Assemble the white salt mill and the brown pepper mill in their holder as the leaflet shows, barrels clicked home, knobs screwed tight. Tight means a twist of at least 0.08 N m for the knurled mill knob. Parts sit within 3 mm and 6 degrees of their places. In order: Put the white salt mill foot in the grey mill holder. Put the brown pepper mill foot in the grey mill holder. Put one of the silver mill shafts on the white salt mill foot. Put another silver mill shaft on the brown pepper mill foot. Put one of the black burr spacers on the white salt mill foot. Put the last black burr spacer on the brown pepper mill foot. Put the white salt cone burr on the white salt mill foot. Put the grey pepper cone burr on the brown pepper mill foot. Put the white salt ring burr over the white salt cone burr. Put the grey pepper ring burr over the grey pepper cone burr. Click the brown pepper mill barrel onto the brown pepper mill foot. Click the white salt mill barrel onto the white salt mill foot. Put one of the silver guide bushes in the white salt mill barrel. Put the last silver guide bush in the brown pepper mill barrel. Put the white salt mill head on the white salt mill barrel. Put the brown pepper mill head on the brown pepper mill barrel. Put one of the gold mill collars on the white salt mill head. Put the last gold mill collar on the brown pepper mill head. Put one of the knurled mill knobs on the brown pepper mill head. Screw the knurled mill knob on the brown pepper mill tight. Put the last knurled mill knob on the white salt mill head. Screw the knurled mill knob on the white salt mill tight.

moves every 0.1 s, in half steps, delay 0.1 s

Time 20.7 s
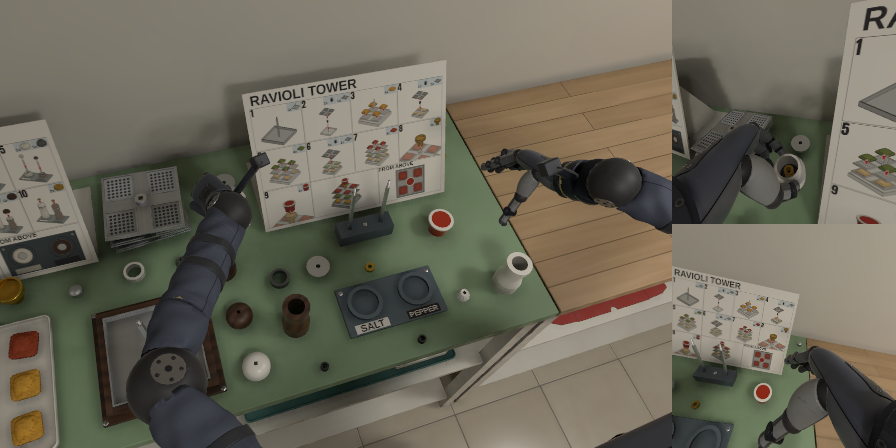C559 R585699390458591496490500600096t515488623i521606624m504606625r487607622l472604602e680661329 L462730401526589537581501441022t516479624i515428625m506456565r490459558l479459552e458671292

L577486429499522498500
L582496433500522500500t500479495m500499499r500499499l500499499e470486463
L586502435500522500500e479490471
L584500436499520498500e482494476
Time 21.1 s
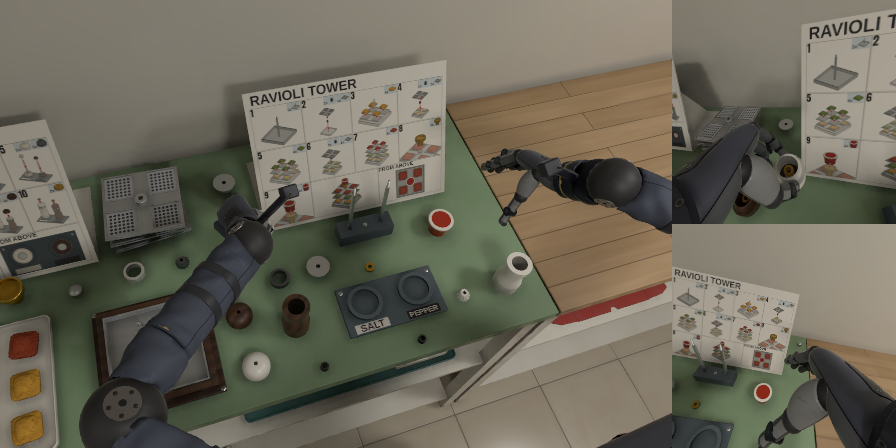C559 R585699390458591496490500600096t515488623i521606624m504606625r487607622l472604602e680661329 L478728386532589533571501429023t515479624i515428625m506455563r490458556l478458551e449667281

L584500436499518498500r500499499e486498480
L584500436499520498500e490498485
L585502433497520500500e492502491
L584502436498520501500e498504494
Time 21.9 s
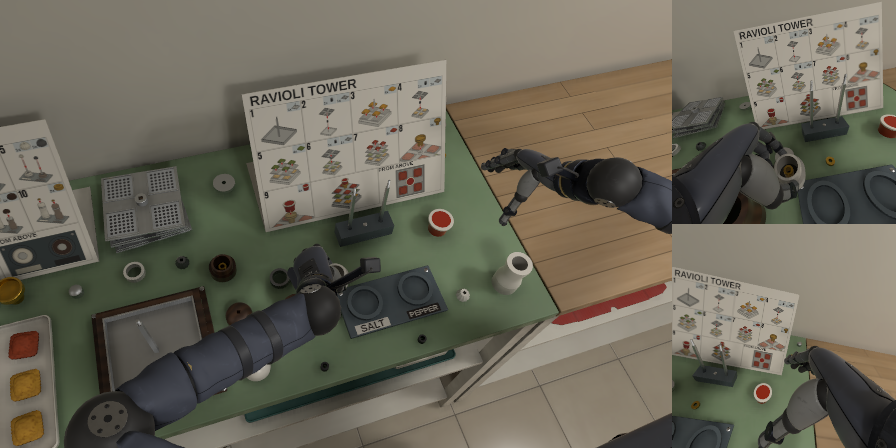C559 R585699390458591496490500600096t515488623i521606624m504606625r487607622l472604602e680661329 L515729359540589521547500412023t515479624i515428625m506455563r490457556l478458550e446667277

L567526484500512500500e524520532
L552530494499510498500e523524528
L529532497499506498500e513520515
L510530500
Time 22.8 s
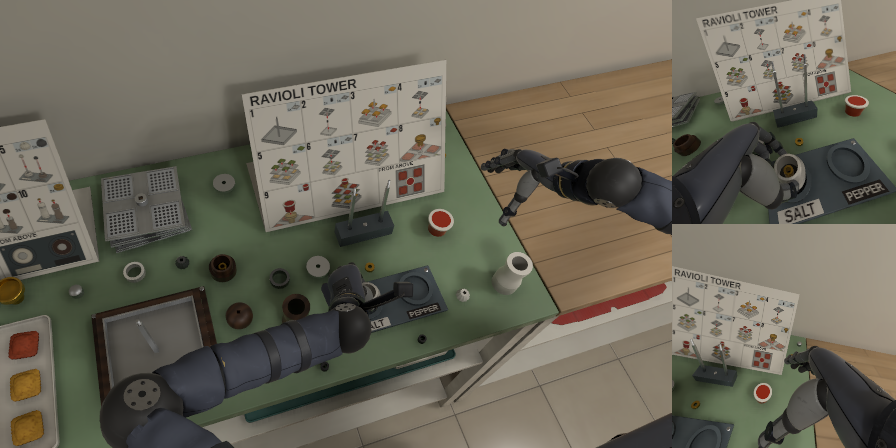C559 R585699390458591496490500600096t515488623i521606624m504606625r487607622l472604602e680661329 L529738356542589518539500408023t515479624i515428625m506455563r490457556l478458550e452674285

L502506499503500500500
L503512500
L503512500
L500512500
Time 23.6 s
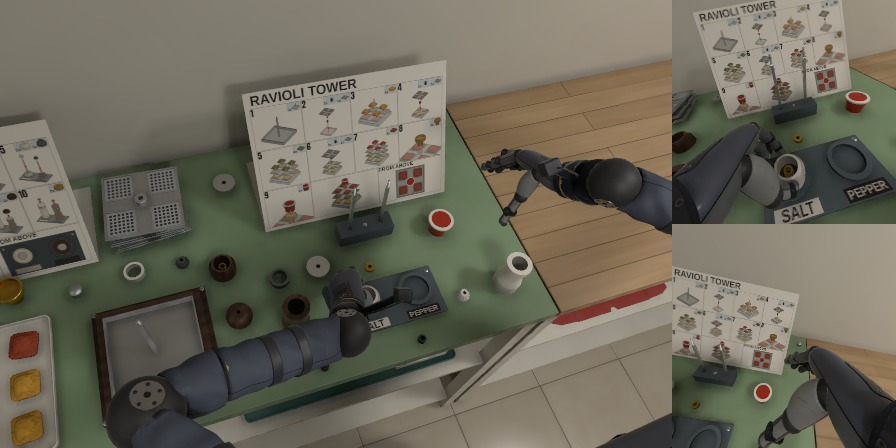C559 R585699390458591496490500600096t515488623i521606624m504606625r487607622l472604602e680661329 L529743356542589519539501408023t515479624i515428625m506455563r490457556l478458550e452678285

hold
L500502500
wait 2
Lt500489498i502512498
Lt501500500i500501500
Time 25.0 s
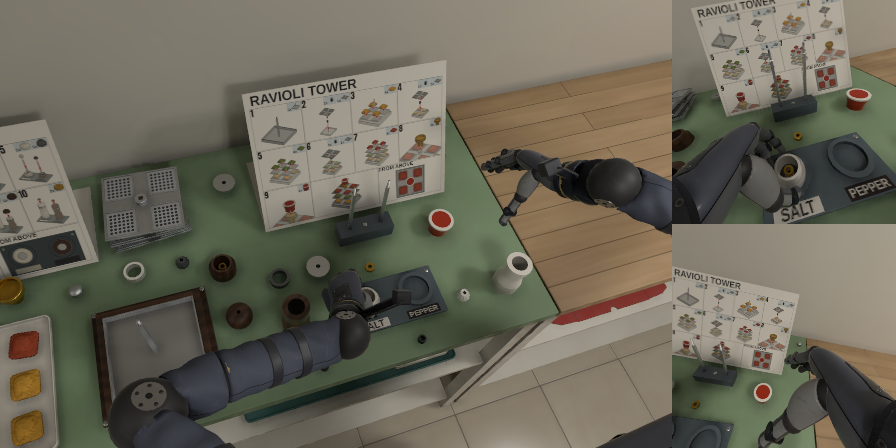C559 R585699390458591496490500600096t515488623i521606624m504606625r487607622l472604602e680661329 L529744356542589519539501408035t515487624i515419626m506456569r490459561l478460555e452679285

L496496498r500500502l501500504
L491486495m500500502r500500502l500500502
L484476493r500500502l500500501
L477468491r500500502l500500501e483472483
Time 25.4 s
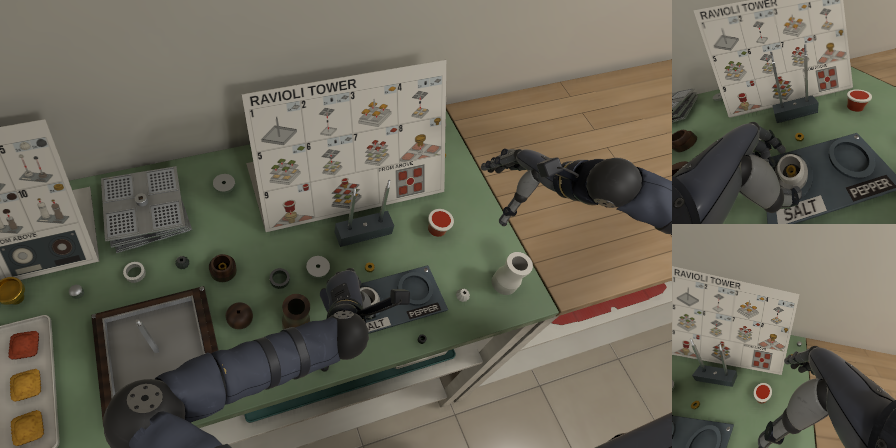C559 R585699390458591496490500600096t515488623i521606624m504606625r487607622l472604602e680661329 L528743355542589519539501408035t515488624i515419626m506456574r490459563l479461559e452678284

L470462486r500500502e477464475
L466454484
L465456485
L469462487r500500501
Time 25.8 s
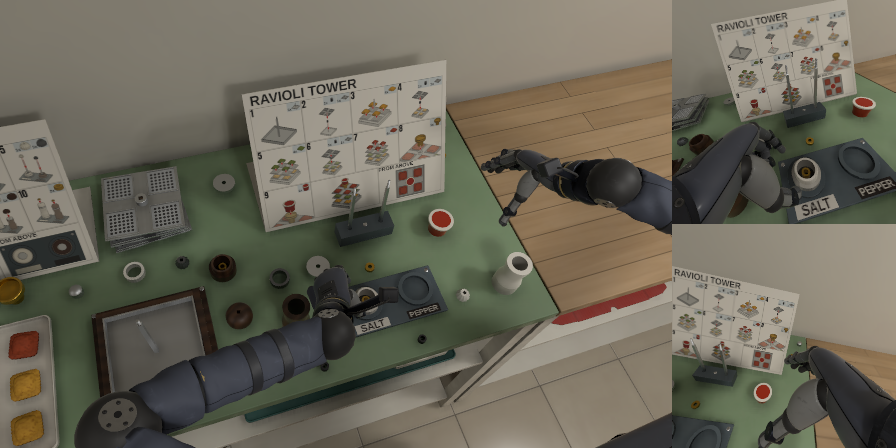C559 R585699390458591496490500600096t515488623i521606624m504606625r487607622l472604602e680661329 L522734352542589519540501408035t515488624i515419626m506456574r490459565l478461560e447672278

L480476491
L492488496
hold
hold
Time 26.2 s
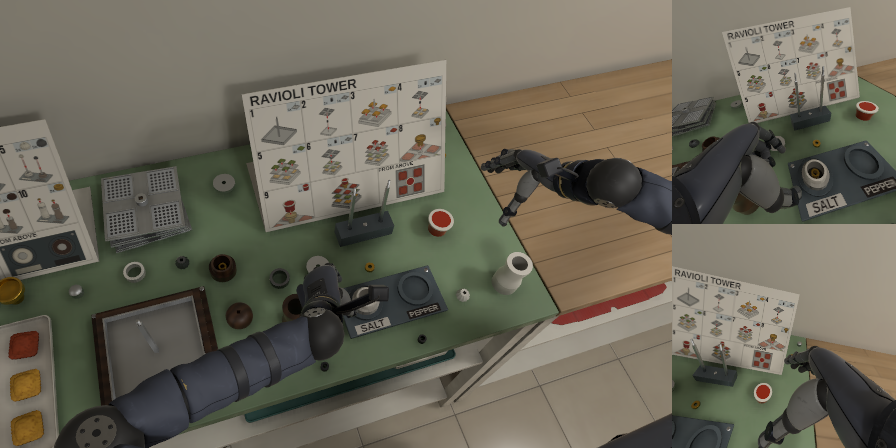C559 R585699389458591496490500600096t515488623i521606624m504606625r487607622l472604602e680661329 L518729351542589519539501408035t515488624i515419626m506456574r490459566l479461560e443668273

hold
L483500514500500503500
L466500528498500504500
L449500545497500505500e500478500
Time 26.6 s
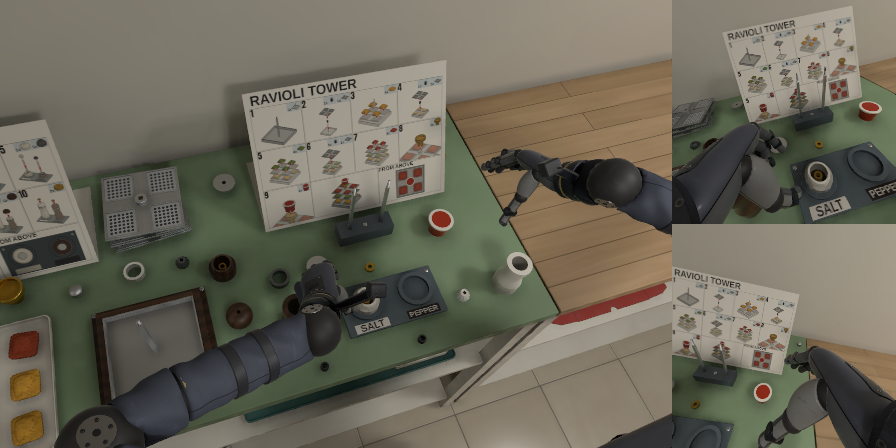C559 R585699389458591496490500600096t515488623i521606624m504606625r487607622l472604602e680661329 L516729353540590518539501408035t515488624i515419626m506456574r490459566l479461560e443668273

L436500555496500508500e505476506
L426500561498500510500e505476506
L417500563496500511500
L409500556496500511500
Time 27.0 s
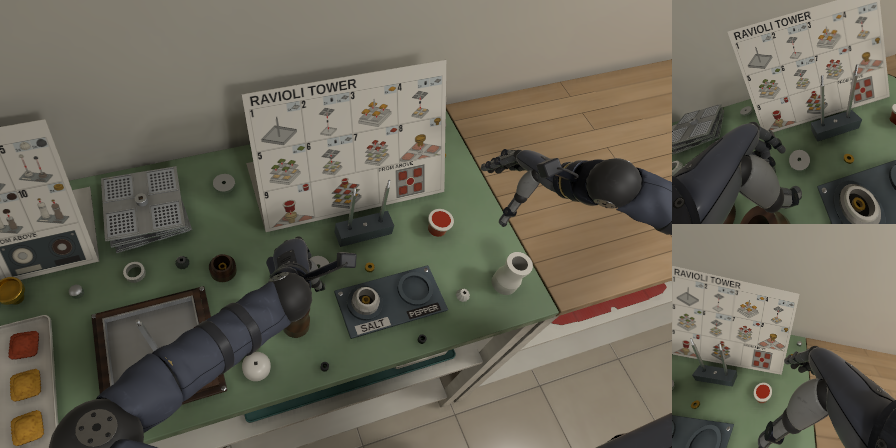C559 R585699390458591496490500600096t515488623i521606624m504606625r487607622l472604602e680662329 L501730365535592516539501408035t515488624i515419626m506456574r490459566l479461560e444663274

L405506545495498509500
L398508527495498509500
L396512513496500511500e493496488
L396514500496500511500e489494480
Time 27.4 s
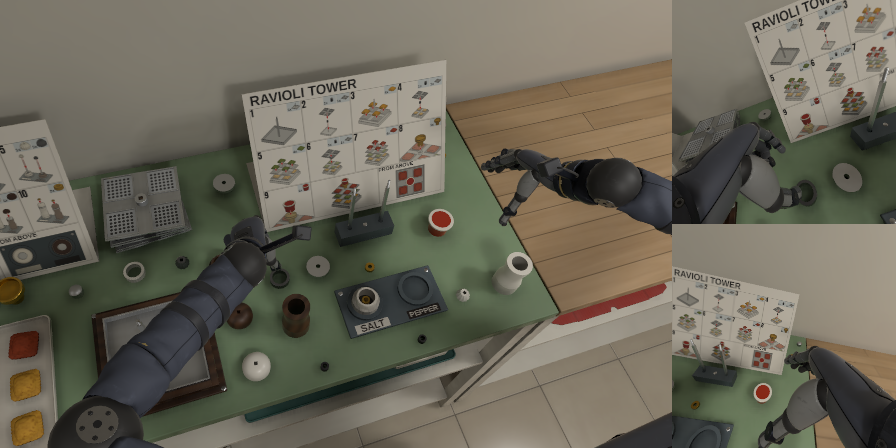C559 R585699390458591496490500600096t515488623i521606624m504606625r487607622l472604602e680661329 L479731373528595512540500408035t515488624i515419626m506456574r490459566l479461560e444661274

L403514492496500511500e488502479
L414514490498500510500e489504480
L428512492496500508500
L445508493
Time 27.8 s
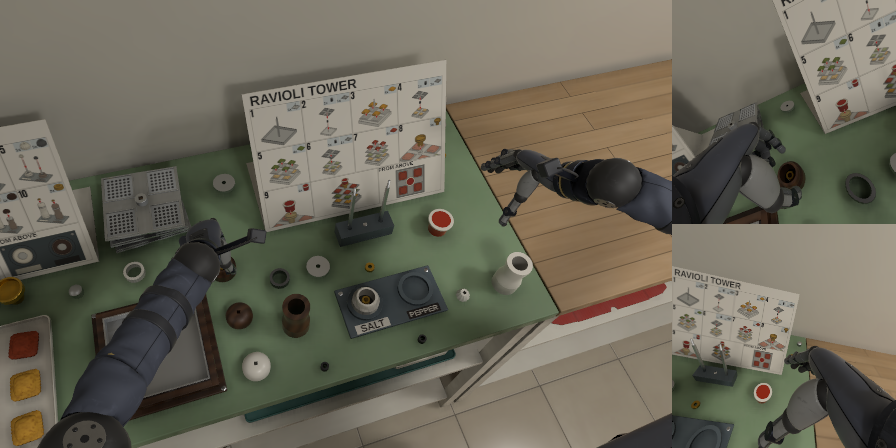C559 R585699389458591496490500600096t515488623i521606624m504606625r487607622l472604602e680661329 L459734371521597510539500408035t515488624i515419626m506456574r490459566l479461560e442661270

L462506495498500504500
L480502498
L493500498
hold
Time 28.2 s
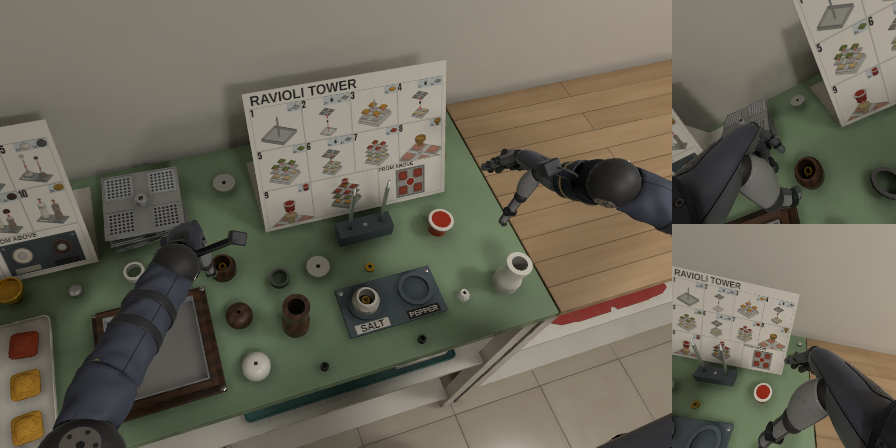C559 R585699390458591496490500600096t515488623i521606624m504606625r487607622l472604602e680661329 L452735370519598508539500408035t515488624i515419626m506456574r490459566l479461560e441662269

L500500500
L501502502
L509512505
L516522507
L520528509
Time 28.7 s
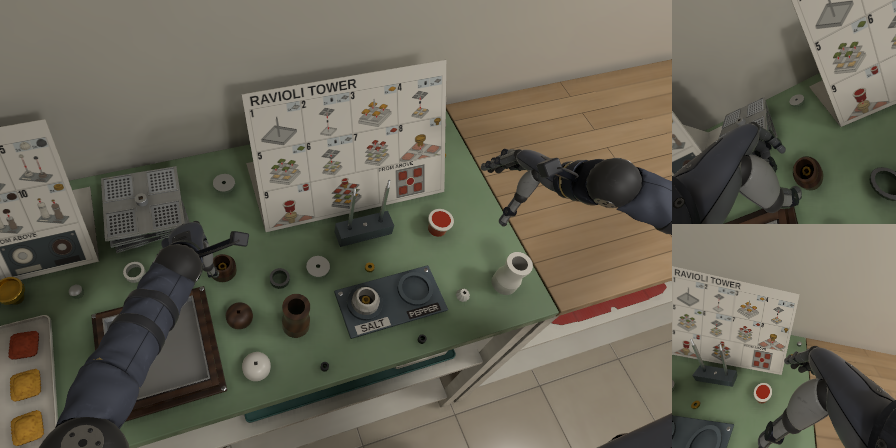C559 R585699389458591496490500600096t515488623i521606624m504606625r487607622l472604602e680661329 L453737371519598508539500408035t515488624i515419626m506456574r490459566l479461560e441663269

L519530508
L515528506
L510524502
L506520501
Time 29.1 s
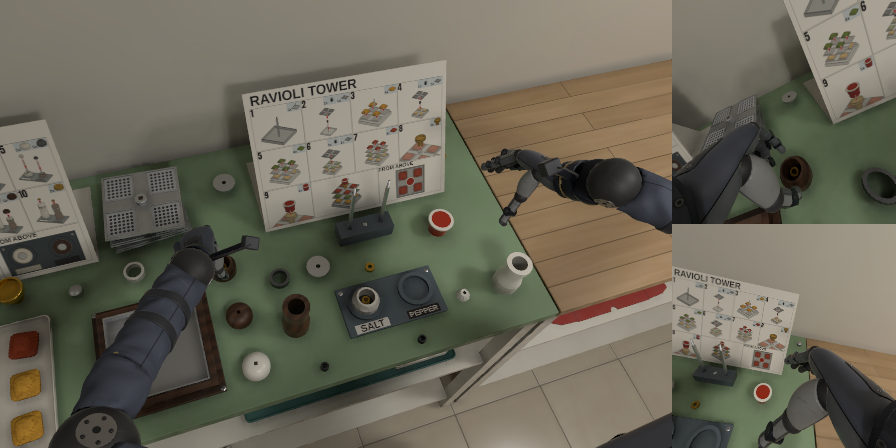C559 R585699390458591496490500600096t515488623i521606624m504606625r487607622l472604602e680661329 L457743373519598508539500408035t515488624i515419626m506456574r490459566l479461560e443666272

L500514500500498500500e505502509
L500508500
hold
hold
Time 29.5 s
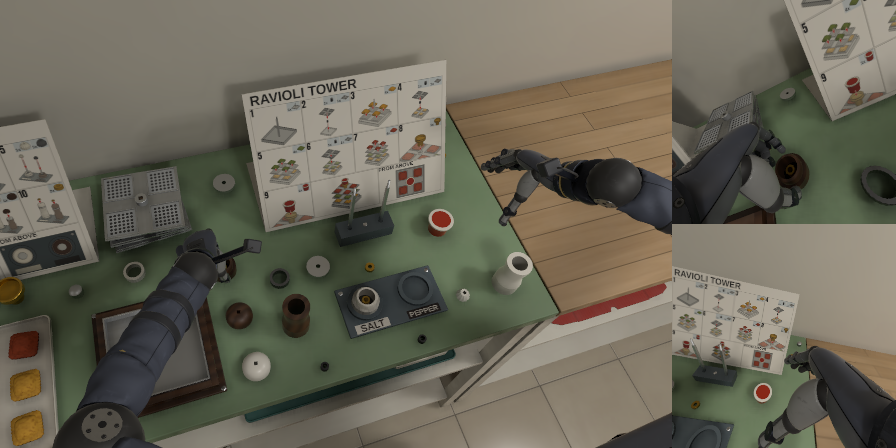C559 R585699390458591496490500600096t515488623i521606624m504606625r487607622l472604602e680661329 L457746373519598508540500408035t515488624i515419626m506456574r490459566l479461560e444667274

hold
Lt500495500i500505500
hold
Lt500495500i500505500
Lt500496500i500505500
Lt500496500i500506500
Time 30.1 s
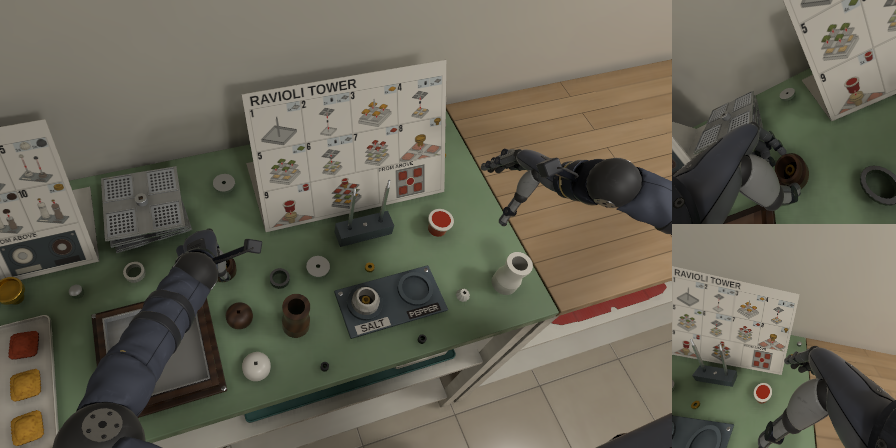C559 R585699390458591496490500600096t515488623i521606624m504606625r487607622l472604602e680661329 L457746373519598508540500408028t515483624i515424626m506456574r490459566l479461560e444667274

Lt500496500i500506500
Li500505499
Lt501488498i502512497m500500498r500500498l500500498
Lt501480496i502519495m500500497r500500497l501500497
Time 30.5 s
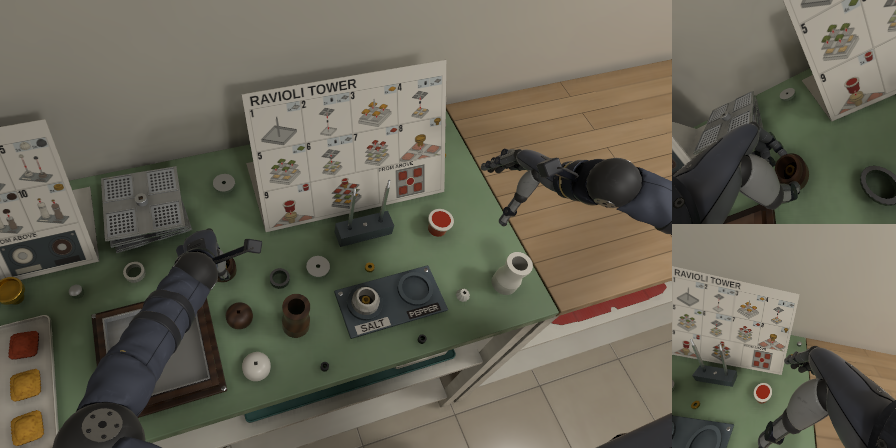C559 R585699390458591496490500600096t515488623i521606624m504606625r487607622l472604602e680661329 L457746373519598508540500408025t515482625i515428626m506456574r490459566l479461560e444667274

Lt502478495i503520495m500500497
L500492500t502477494i503521494m500500497r500500497l501499497
L500480500m500500497r500500497
L507468499t502478495i502522494m500500497l500500498
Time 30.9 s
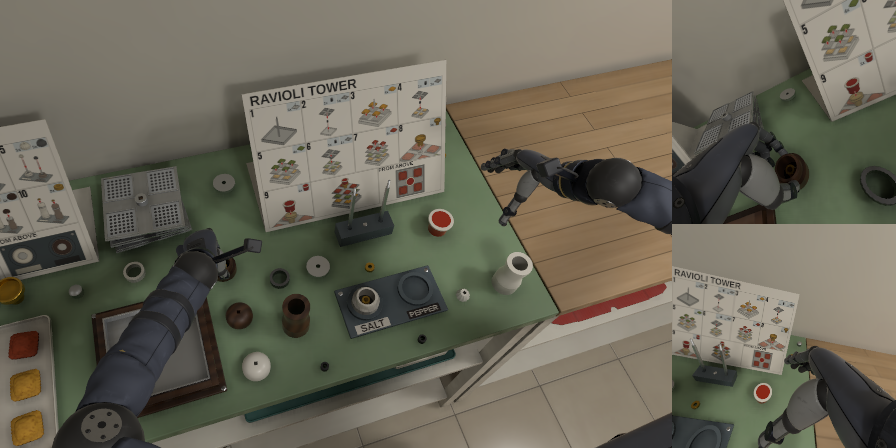C559 R585699390458591496490500600096t515488623i521606624m504606625r487607622l472604602e680661329 L457745373519598508540500408023t515480624i516428625m506456570r491459562l479460556e444666274

L524462498m500500497r499500497l500500498
L547466495
L569472495m500500497r500499497l500499498
L587478493e511484517
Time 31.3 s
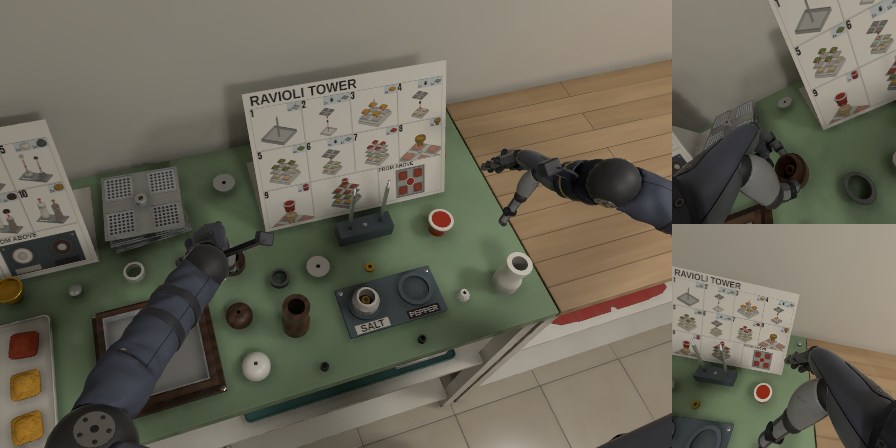C559 R585699390458591496490500600096t515488623i521606624m504606625r487607622l472604602e680661329 L464738372519598509540500408023t515480624i516428625m506456566r490460559l479460553e443663273

L597478492e516478523
L603476490m500499498r500499498l500499498
L603476490
L605478492
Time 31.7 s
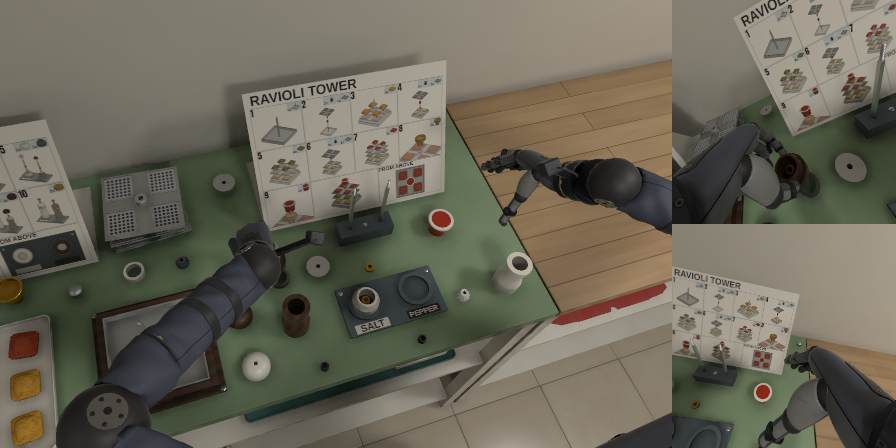C559 R585699390458591496490500600096t515488623i521606624m504606625r487607622l472604602e680661329 L486733370519598509540500408023t515480624i516428625m506455563r490458557l478459551e446659277

L606482490e537486545
L607488492e542486548
L607494492e548494552
L609500491e552506553
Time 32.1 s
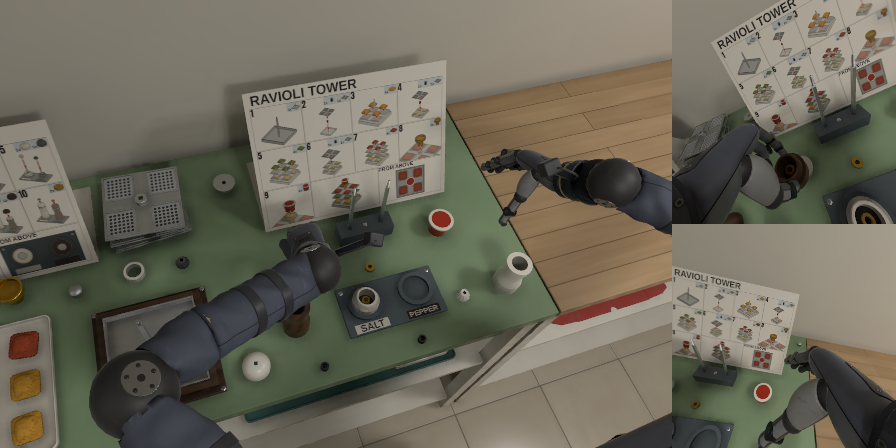C559 R585699390458591496490500600096t515488623i521606624m504606625r487607622l472604602e680661329 L509729369519598509540500408023t515480624i516428625m506455563r490458556l478458551e454657286

L606508490e557510554
L606512490e560508551
L606512490e568508551
L602512491e569510547
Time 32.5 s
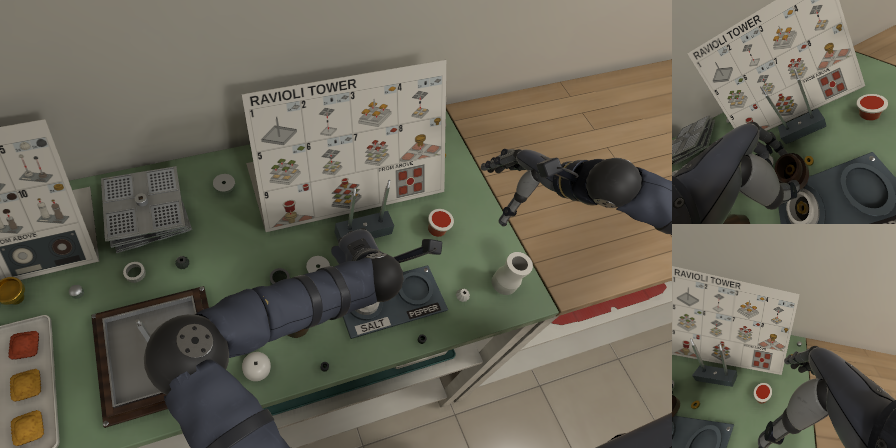C559 R585699390458591496490500600096t515488623i521606624m504606625r487607622l472604602e680661329 L532731367519598508540500408023t515480624i516428625m506455563r490458556l478458551e466658298

L593512491
L582510492
L567512494
L546516496
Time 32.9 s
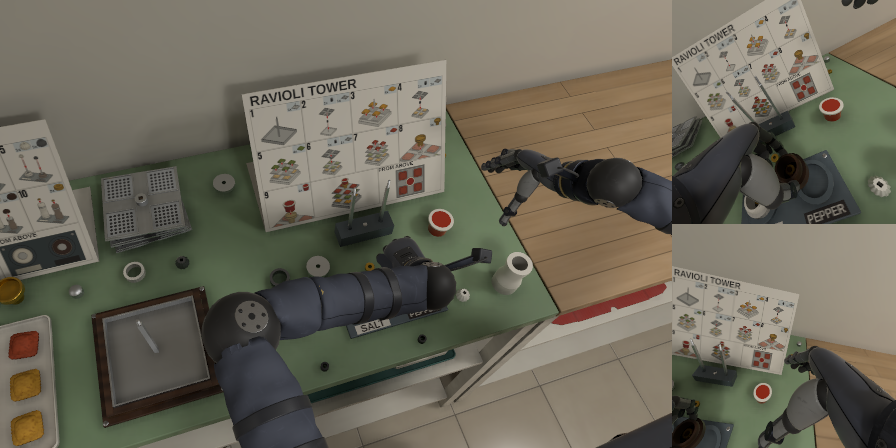C559 R585699390458591496490500600096t515488623i521606624m504606625r487607622l472604602e680661329 L551734365519598508540500408023t515480624i516428625m506455563r490458556l478458551e480661307

L522524498
L504522499
L500512500e504504502
Le500494500
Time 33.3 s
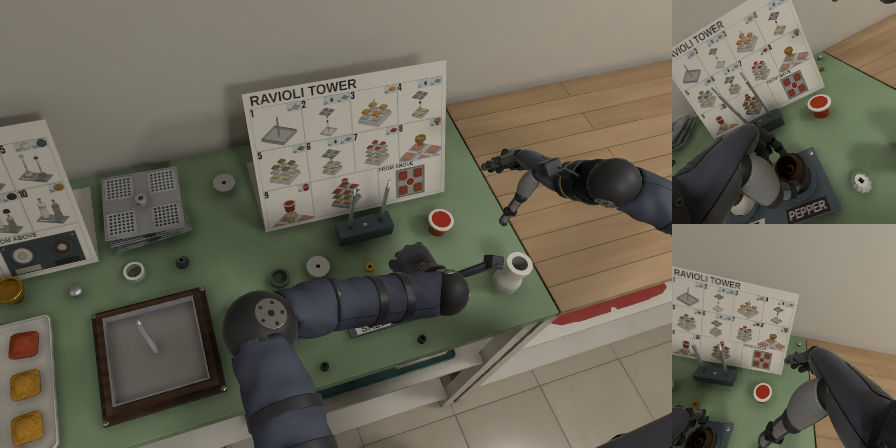C559 R585699390458591496490500600096t515488623i521606624m504606625r487607622l472604602e680661329 L556738365519598508540500408023t515480624i516428625m506455563r490458556l478458551e486665309

hold
hold
L500506497
L499510496501502502500
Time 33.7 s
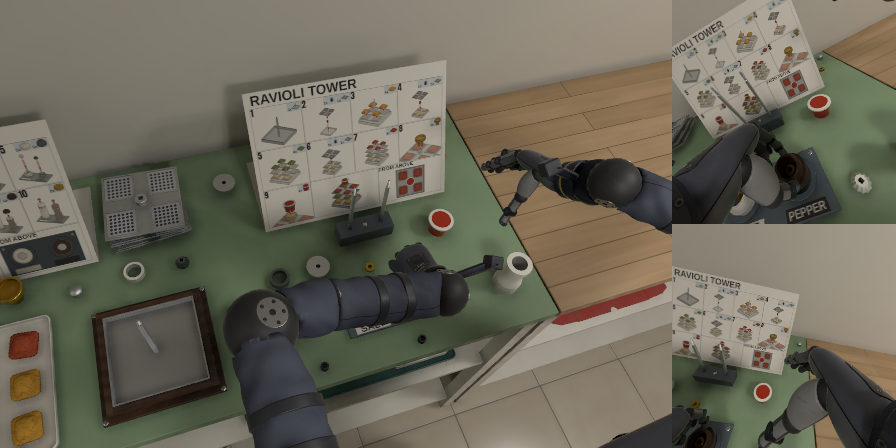C559 R585699390458591496490500600096t515488623i521606624m504606625r487607622l472604602e680661329 L556738365519598508540500408023t515480624i516428625m506455563r490458556l478458551e486665309

L499512496
L499510498500500500500
L500512500
L500514500
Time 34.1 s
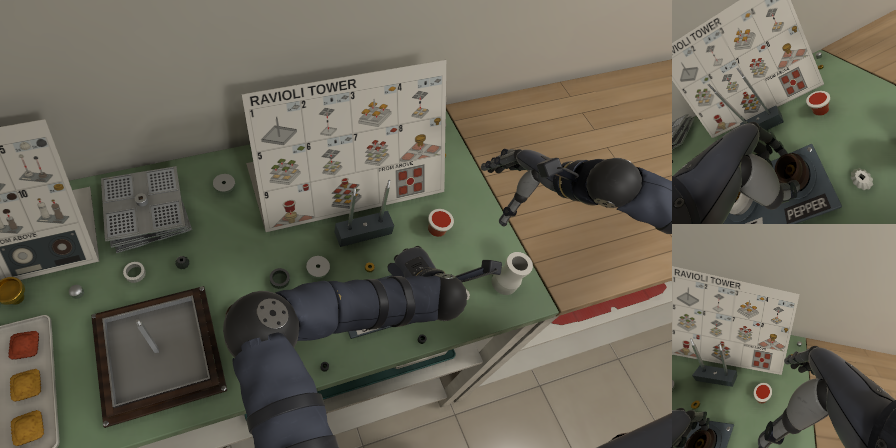C559 R585699390458591496490500600096t515488623i521606624m504606625r487607622l472604602e680661329 L556741364518598508540501408023t515480624i516428625m506455563r490458556l478458551e486666309

L500516500
L500516500
Lt503478495i502522494r499499500
hold
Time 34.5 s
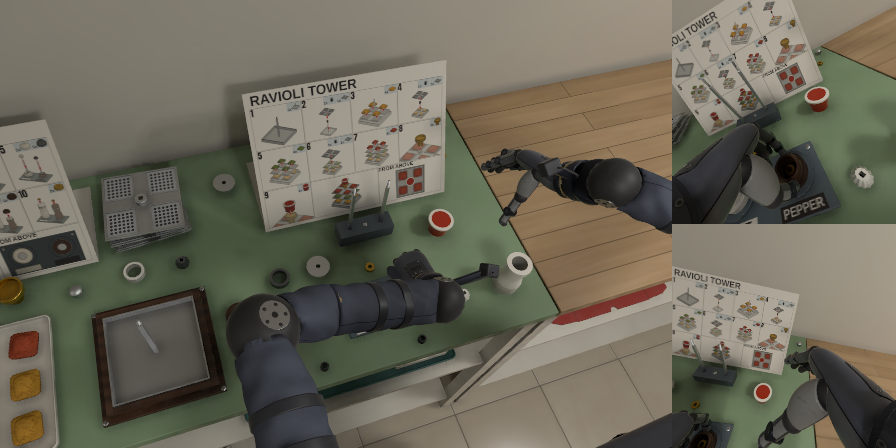C559 R585699390458591496490500600096t515488623i521606624m504606625r487607622l472604602e680661329 L556744364518598508539500408023t515480624i516428625m506455563r490458556l478458551e486668309

hold
Lt501489498i501511498
Lt499500500i501500500r501500500
Lt499501500i501498500
Lt499503500i500497500
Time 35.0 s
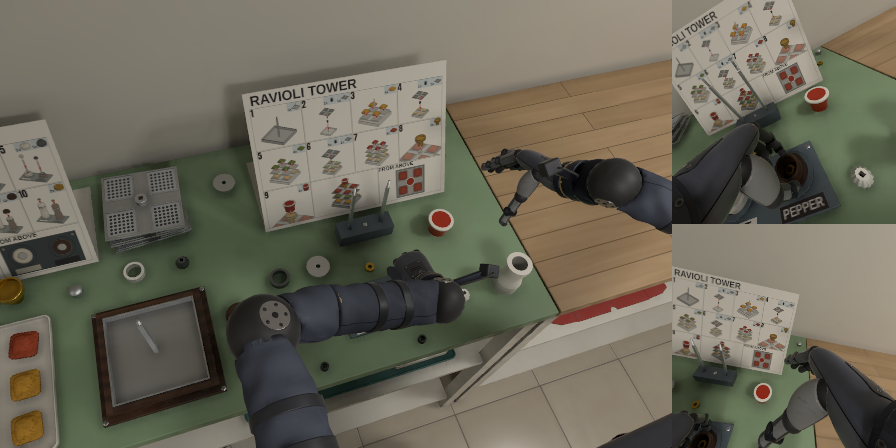C559 R585699390458591496490500600096t515488623i521606624m504606625r487607622l472604602e680661329 L556744364518598508539500408024t516481624i515427625m506455563r490457556l478458551e486669309

Lt500503500i500497500
Lt500507500i500494500m500501503r499501502l500501501
Lt500505500m500501507r499501504l500502505
Lm500502507l500501504
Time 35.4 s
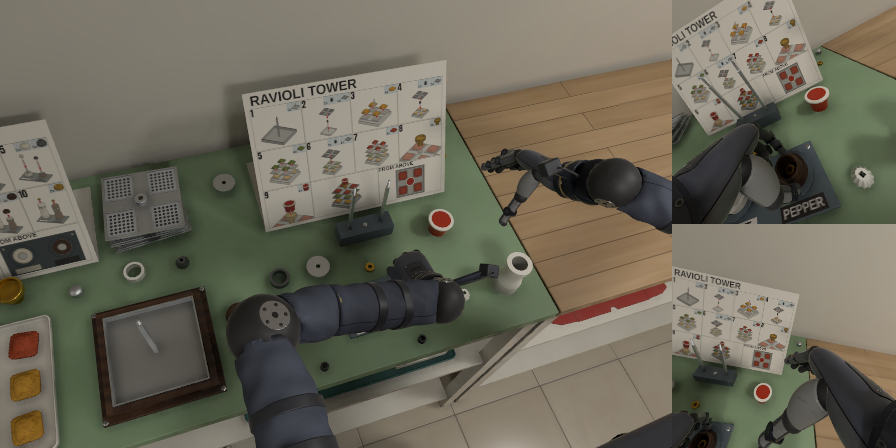C559 R585699390458591496490500600096t515488623i521606624m504606625r487607622l472604602e680661329 L556744364518598508540500408031t516485624i516423626m506455564r491458556l478459551e486669309

Lm500500506r500501507l501502504
Li499499500m500500505r500501505l501501504
L496496498r500501505l501501504
L491486495t500499500r500500502
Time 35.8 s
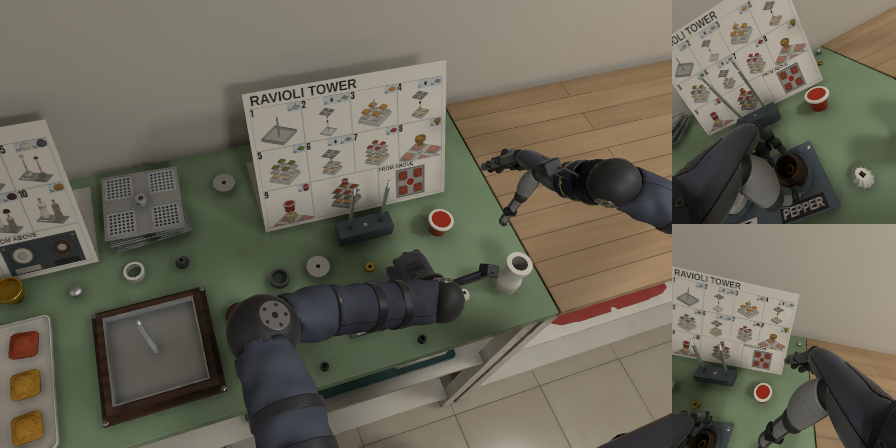C559 R585699390458591496490500600096t515488623i521606624m504606625r487607622l472604602e680661329 L556744364518598508540500408035t515488624i515419626m506457572r490459564l479461557e486669309

L484476493
L477468491e480470491
L470460489
L466456484
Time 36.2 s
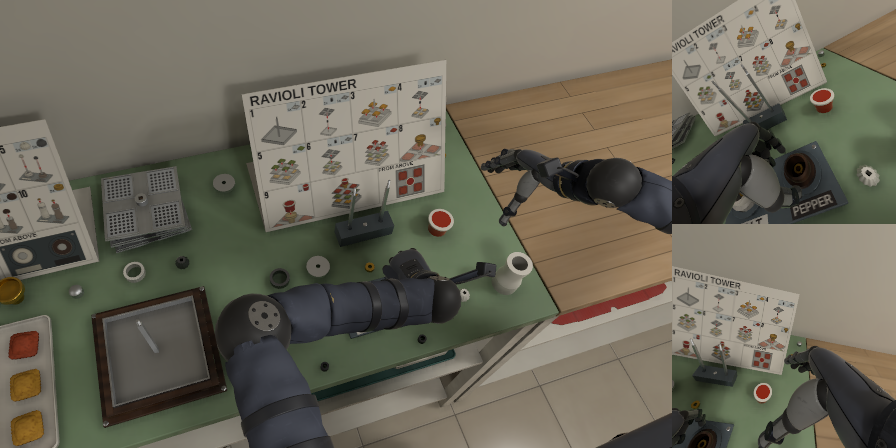C559 R585699390458591496490500600096t515488623i521606624m504606625r487607622l472604602e680661329 L552740363518598509540501408034t516487624i515419626m506457574r490459566l479461559e483665308

L466456484
L470462486
L480476491
L492490496
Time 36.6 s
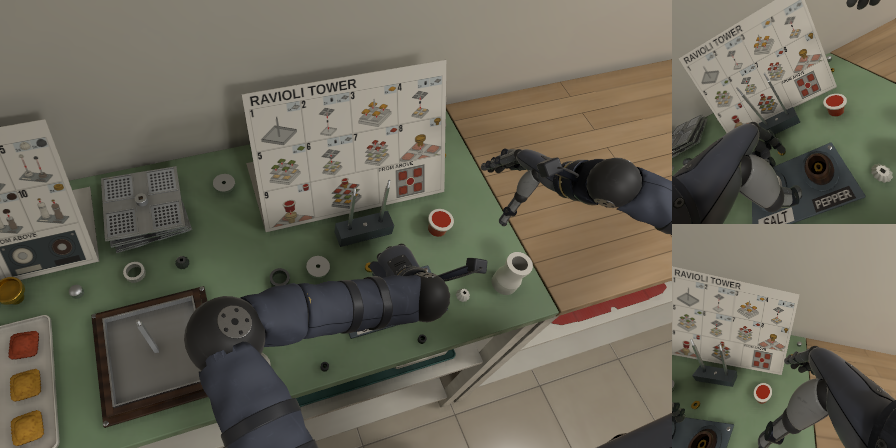C559 R585699390458591496490500600096t515488623i521606624m504606625r487607622l472604602e680661329 L545731360519598509540501408034t516487624i515419626m506457574r490459566l479461559e475659304

hold
hold
L478494505t499492500i500508500
L454488510497500500500t499488500i500512500e471488480
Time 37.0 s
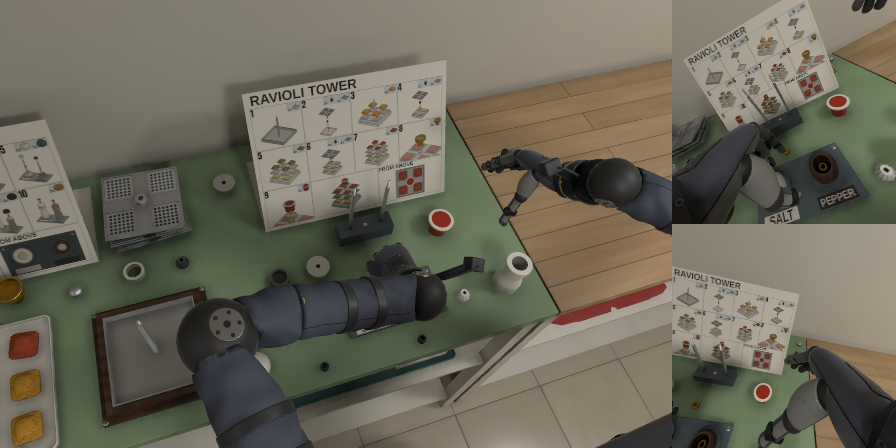C559 R585699390458591496490500600096t515488623i521606624m504606625r487607622l472604602e680661329 L544729359518598508540500408034t516487624i515419626m506457574r490459566l479461559e474658303

L432482517t500489500i501512500e456484469
L417480525499500498500t500495500i500506500e450484461
L411480540497500497500t500497500i500504500e453490461
L413480558t500501500e466494471
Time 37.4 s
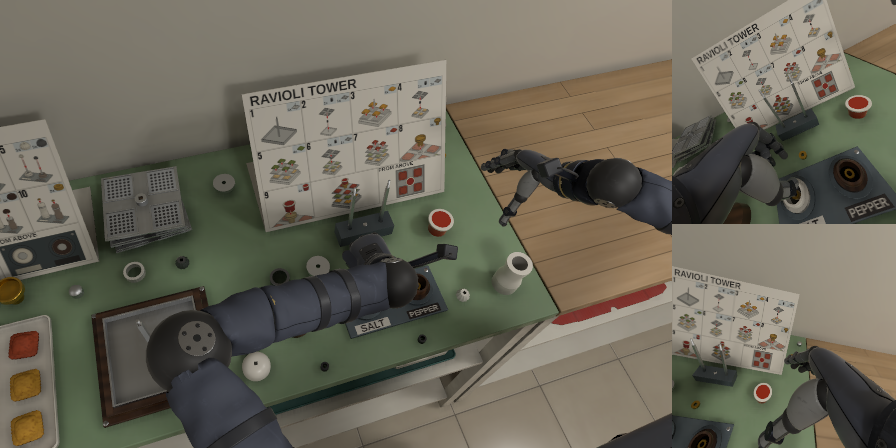C559 R585699389458591496490500600096t515488623i521606624m504606625r487607622l472604602e680661329 L531726363519598507540499408017t515476624i515431626m506457574r490459566l479461559e465655297

L429484577497500497500t501494499i501508499m500500499e491498492
L447490587496500498500t500497500i500501500m500500501
L466496585t500498500m500500501
L480500576499500498500
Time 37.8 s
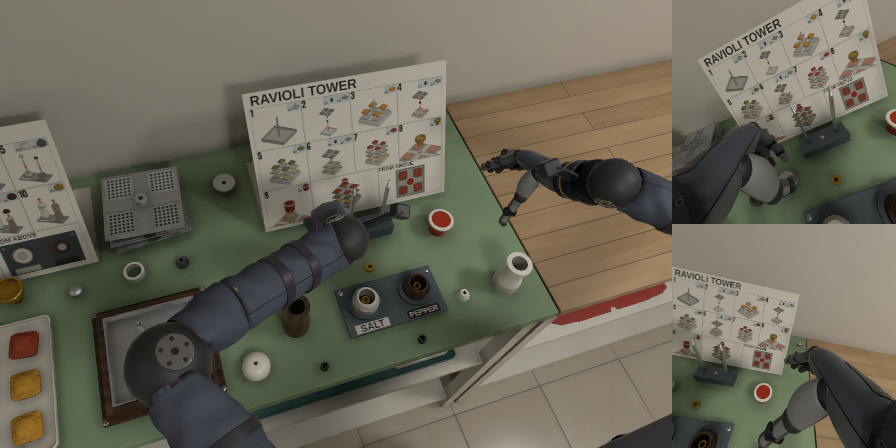C559 R585699389458591496490500600096t515488623i521606624m504606625r487607622l472604602e680661329 L515723378521598504539496408010t515472624i516437625m506457574r490459566l479461559e463655295

L489500559
L493500542
L497498521
L499500506
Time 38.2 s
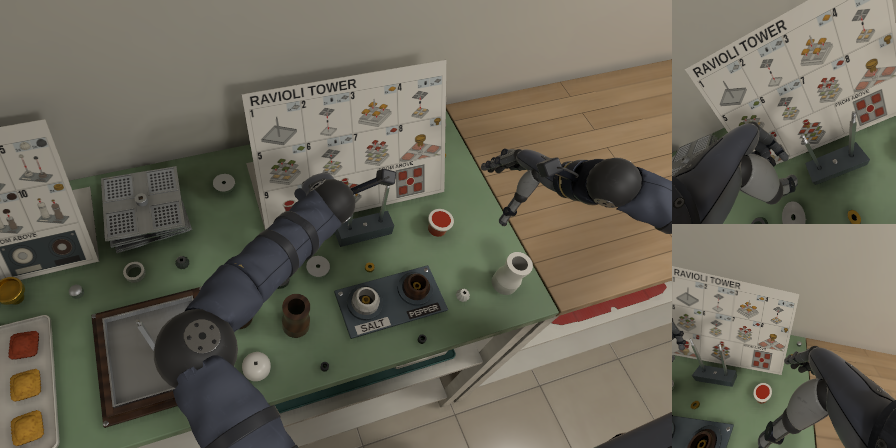C559 R585699390458591496490500600096t515488623i521606624m504606625r487607622l472604602e680661329 L512723392522598503539494408012t515473624i515434626m506457575r490459566l479461559e469659300

hold
hold
L515508506
L531516513e528504518
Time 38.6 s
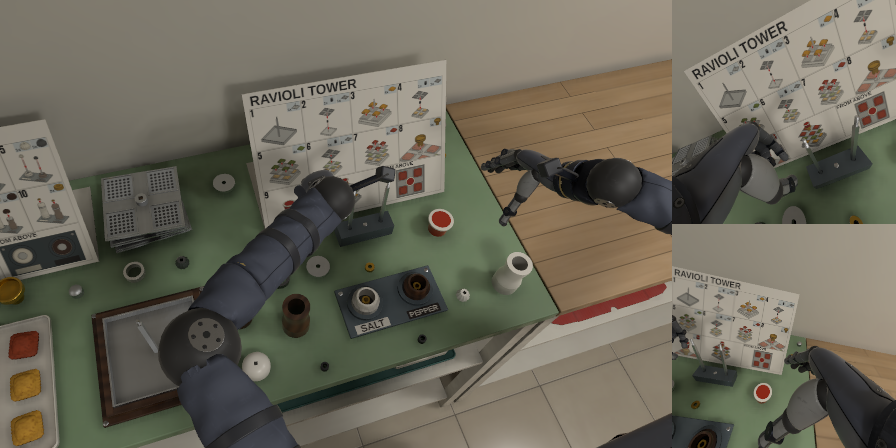C559 R585699390458591496490500600096t515488623i521606624m504606625r487607622l472604602e680661329 L512723393522598504539495408012t515473624i515434626m506457575r490459566l479461559e469659300

L538516515
L535512515
L527508511
L519504508
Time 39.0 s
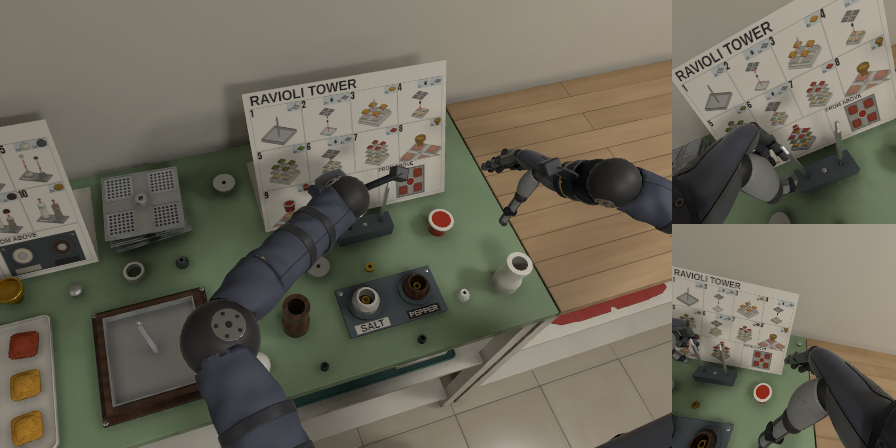C559 R586699390458591496490500600096t515488623i521606624m504606625r487607622l472604602e680661329 L519726396522598504539495408012t515473624i515434626m506457575r490459566l479461559e475661304

L508500504
L503500500
hold
L500498500499500498500
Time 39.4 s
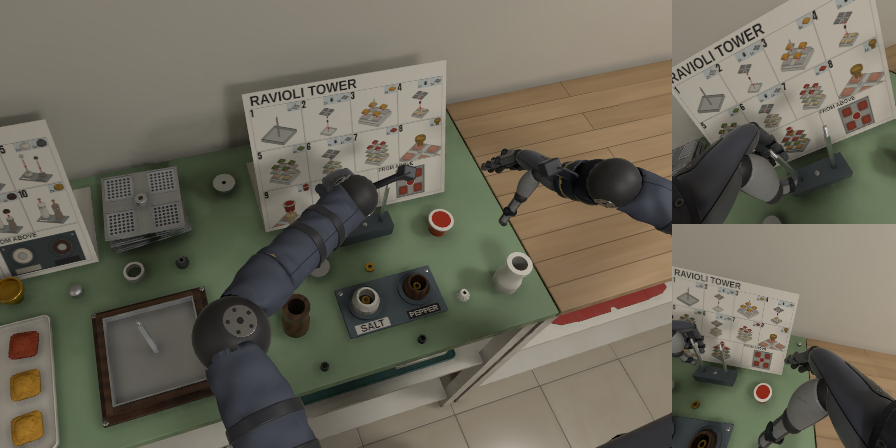C559 R585699390458591496490500600096t515488623i521606624m504606625r487607622l472604602e680661329 L521726397522598504539495408012t515473624i515434626m506457575r490459566l479461559e477661305

hold
hold
Lt500496500i500505500
Lt500495500i500506500
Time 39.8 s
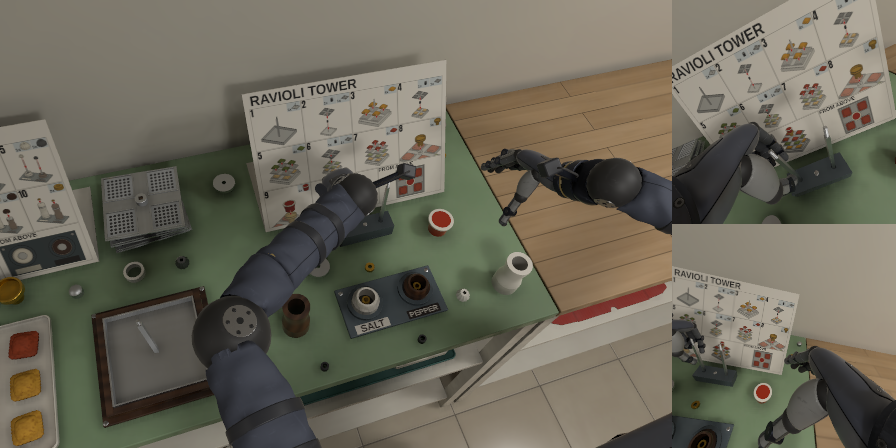C559 R585699390458591496490500600096t515488623i521606624m504606625r487607622l472604602e680661329 L521726397522597503539494408012t515472624i515434626m506457575r490459566l479461559e477662305

Li501506500
Lt500496500i501506500
Lt500496500i501506500
Lt500496500i501506500
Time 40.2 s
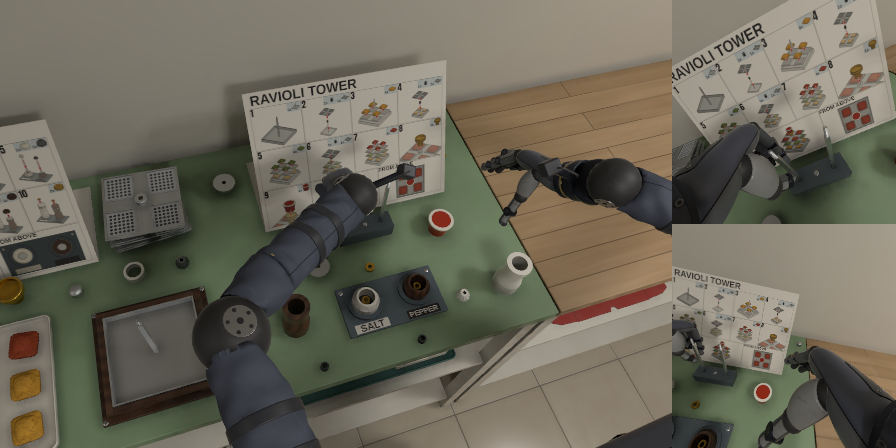C559 R585699390458591496490500600096t515488623i521606624m504606625r487607622l472604602e680661329 L521726397522597503539494408002t515467624i516442626m506457575r490459566l479461559e477662305

Lt500496500i501506499
Lt499496500i500505499
Lt500497499m500500499
Lt501493497i501508497m500500498r500500498l500499499
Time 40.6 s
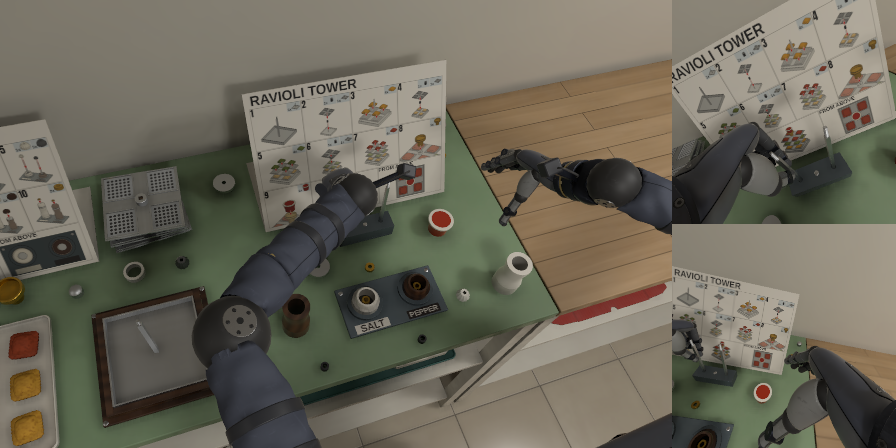C559 R585699390458591496490500600096t515488623i521606624m504606625r487607622l472604602e680661329 L521726397522597503539494408000t515464625i516446626m506457575r490459566l479461559e477662305

L500498500t501490496i502511496m500500497r500500497l501500497
L500488500m500500497r500500497l501500497
L500474500t501489497m500500497r500500497l501500497
L500458500m500500497r500500497
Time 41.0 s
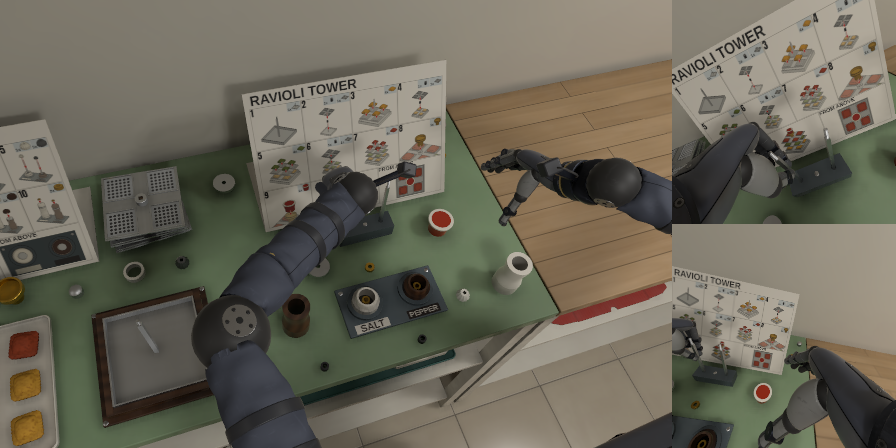C559 R585699390458591496490500600096t515488623i521606624m504606625r487607622l472604602e680661329 L522724397522597503539494408000t515464624i517447626m506457571r490460563l479461556e477661305

L501448494m500500497r500500497l500500498
L504450473503500500500e483460486
L510462446i502511496m500500497r500499497l500499498
L515478420503500500500
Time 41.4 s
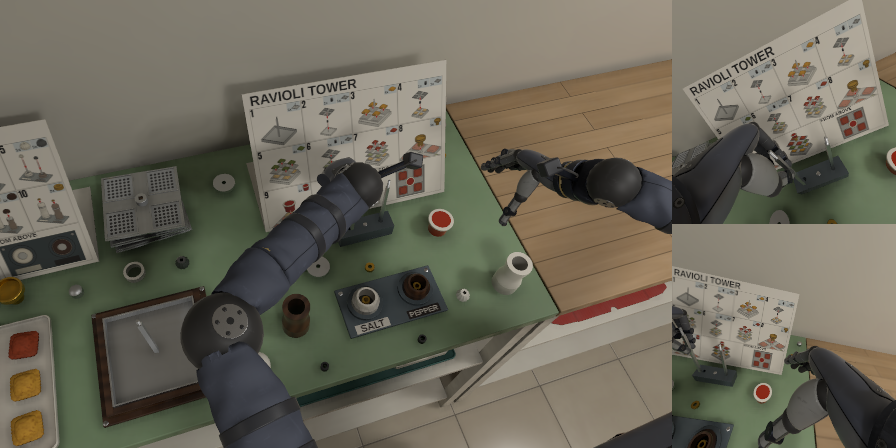C559 R585699390458591496490500600096t515488623i521606624m504606625r487607622l472604602e680661329 L522715393522597505539495408000t515463624i517447626m507457568r490460560l479461554e475655303

L518490405503500500500m500500497r500499498l500499498
L520496398501500502500e461474465
L520498398501500502500m500499498r499499498l500499499e469474469
L519498407501500502500e472480472
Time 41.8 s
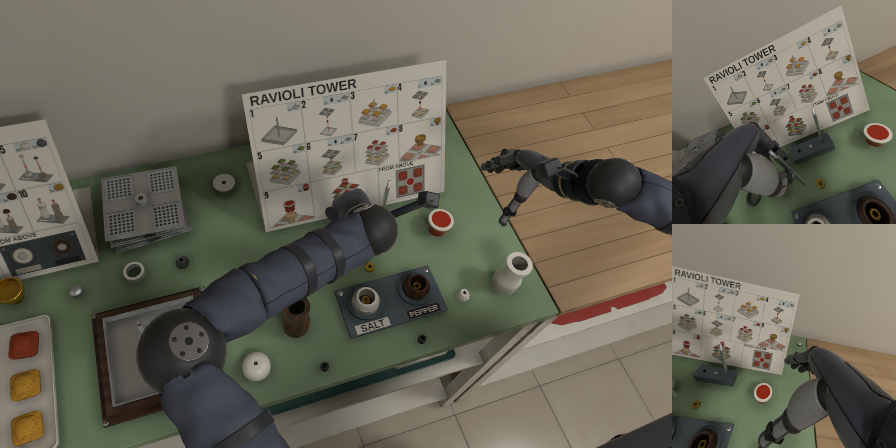C559 R585699390458591496490500600096t515488623i521606624m504606625r487607622l472604602e680661329 L526712373521597507540498408000t515463624i517447626m507456564r490459557l479460552e466649296

L518500418503500500500e479488478
L512514439
L507528458
L505532481
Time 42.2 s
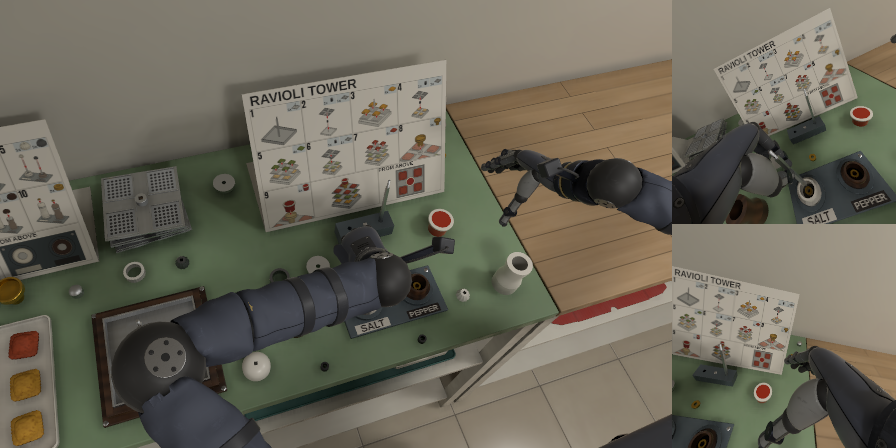C559 R585699389458591496490500600096t515488623i521606624m504606625r487607622l472604602e680661329 L529714357521597509540500408000t515463624i517447626m507455564r490458556l478459551e461646291

L501530494
L500518500
hold
hold
